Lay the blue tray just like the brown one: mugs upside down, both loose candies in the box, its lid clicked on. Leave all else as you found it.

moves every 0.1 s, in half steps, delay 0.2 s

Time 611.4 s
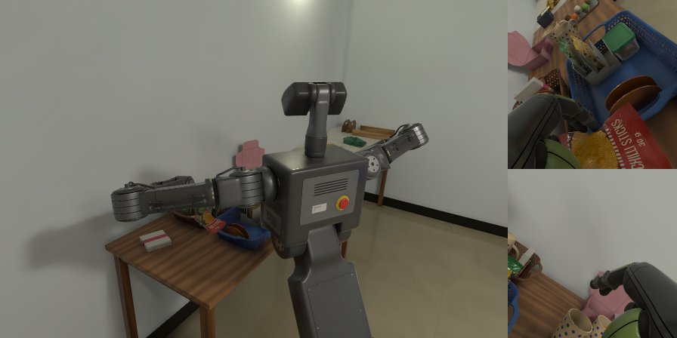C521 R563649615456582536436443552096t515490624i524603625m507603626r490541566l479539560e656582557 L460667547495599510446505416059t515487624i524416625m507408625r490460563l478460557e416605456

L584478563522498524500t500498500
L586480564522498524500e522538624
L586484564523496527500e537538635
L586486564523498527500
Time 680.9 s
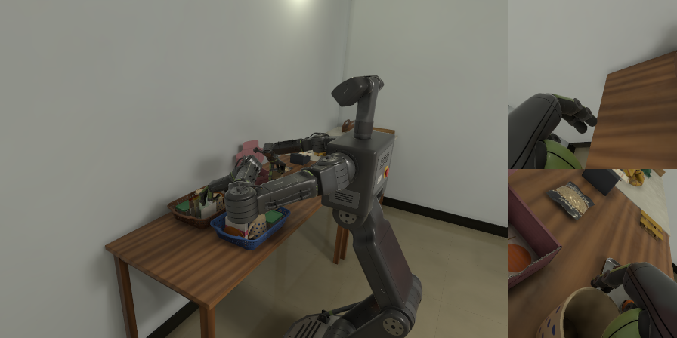C521 R536685704500600500559500581096t515487623i524605625m506606625r490540566l479539559e588617649 L465649537483599502598517492076t515499625i524408626m506407625r490460566l479461559e492607457

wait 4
Rt500509502i500495501m500494501
Rt500510502
Rt500509501i500496500m500494500
Rt500505500i500502499m500496500
Rt500499500i500507498m500496500
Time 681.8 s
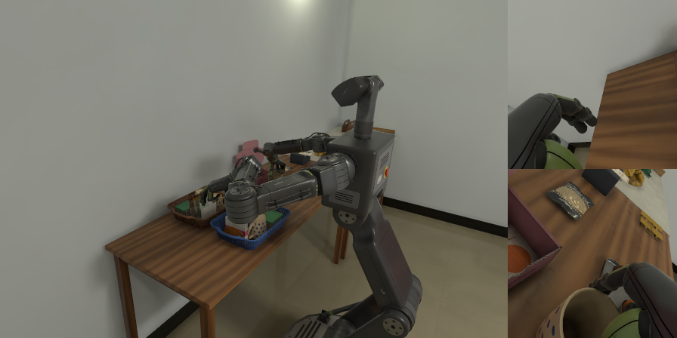C521 R536685704500600500559500581087t515496624i523597627m506600625r490540566l479539559e588617649 L465649537483599502598517492076t515499625i524408626m506407625r490460566l479461559e492607457

Rm500495500
Rm500495500
Rm500495500
Rm500495500
Rm500495500
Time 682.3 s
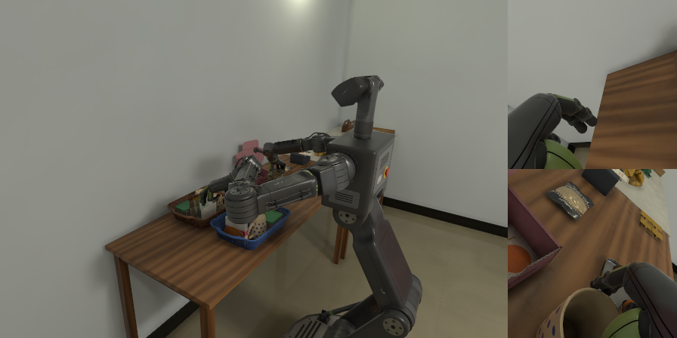C521 R536685704500600500559500581089t515494624i523604625m506595625r490540566l479539559e588617649 L465649537483599502598517492076t515499625i524408626m506407625r490460566l479461559e492607457

Rm500495500
Rm500495500
Rm501500500
Rt500509501i500496501m500497499r500501499
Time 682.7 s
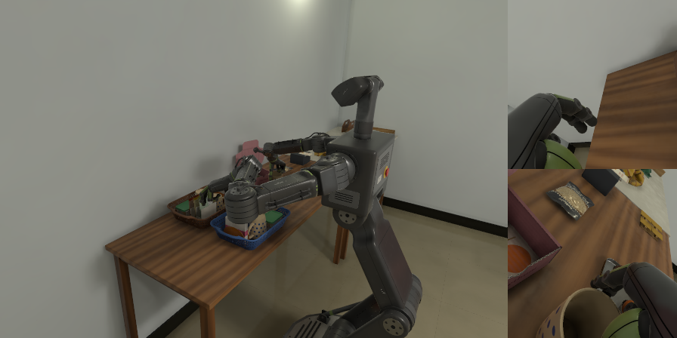C521 R536685704500600500559500581087t515494624i523604625m506588625r490540566l479539559e588617649 L465649537483599502598517492076t515499625i524408626m506407625r490460566l479461559e492607457

Rt500519502i500492502m500493499r500500497l500500498
Rt501526502i500489503m500488499l501500497
Rt500522501m500487498r500500497
Ri500494501m500486498r500500497l501501497
Rm500485498r500500497
